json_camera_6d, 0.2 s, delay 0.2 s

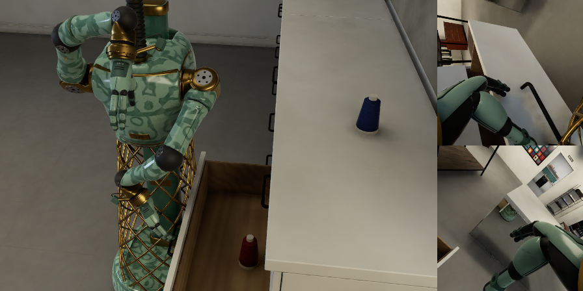R -201 -70 1069, -1 82 57, -13 57 -81, 81, tips 13 -10 103, 18 89 104, 3 90 105. L -168 248 1512, 47 43 77, -38 -69 61, 81, tips 12 11 103, 18 -89 104, 3 -90 106. Camera 1631, 1 -82 -57
{"right": {"position": [-0.201, -0.070, 1.069], "rotation": [0.992, 0.078, -0.102, -0.128, 0.568, -0.813], "gripper": 0.081, "thumb": [0.013, -0.010, 0.103], "index": [0.018, 0.089, 0.104], "middle": [0.003, 0.090, 0.105]}, "left": {"position": [-0.168, 0.248, 1.512], "rotation": [-0.798, 0.581, 0.158, -0.382, -0.691, 0.613], "gripper": 0.081, "thumb": [0.012, 0.011, 0.103], "index": [0.018, -0.089, 0.104], "middle": [0.003, -0.090, 0.106]}}

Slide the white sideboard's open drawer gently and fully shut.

{"right": {"position": [-0.203, -0.070, 1.069], "rotation": [0.992, 0.079, -0.101, -0.128, 0.568, -0.813], "gripper": 0.081, "thumb": [0.013, -0.010, 0.103], "index": [0.018, 0.089, 0.104], "middle": [0.003, 0.090, 0.105]}, "left": {"position": [-0.131, 0.252, 1.508], "rotation": [-0.782, 0.603, 0.160, -0.400, -0.681, 0.613], "gripper": 0.081, "thumb": [0.012, 0.010, 0.103], "index": [0.018, -0.089, 0.104], "middle": [0.003, -0.090, 0.105]}}
